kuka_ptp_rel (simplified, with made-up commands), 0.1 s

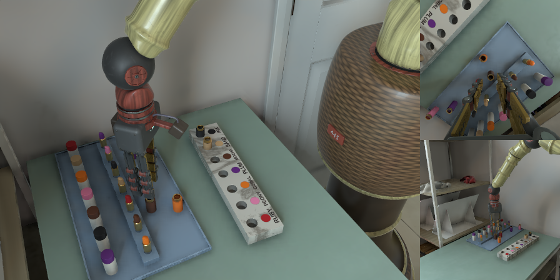R joints 0 42 16 83 -1 39 42, 691 -1 878, 0 -1 -100, 67 74 -1, 34. Torso joints 274. Base. Camera 799 549 1480, -31 -68 -67, -91 42 0

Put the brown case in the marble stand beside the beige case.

PTP_REL {A1 -0.04, A2 0.64, A3 0.24, A4 -0.32, A5 -0.01, A6 -0.55, A7 0.05}
